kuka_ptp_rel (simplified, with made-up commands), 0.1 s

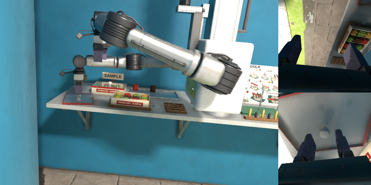R joints 80 31 -79 53 80 -89 7, 686 -313 57, 0 0 -100, 24 -97 0, 46. L joints 109 4 -89 77 108 -96 74, 513 -71 286, 0 0 -100, 0 -100 0, 94. Torso joints 278. Base. Camera 292 997 407, 2 -97 -24, -100 -4 8

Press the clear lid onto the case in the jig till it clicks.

R: PTP_REL {A1 -0.69, A2 -0.20, A3 0.01, A4 -0.41, A5 -0.28, A6 0.70, A7 -0.19}
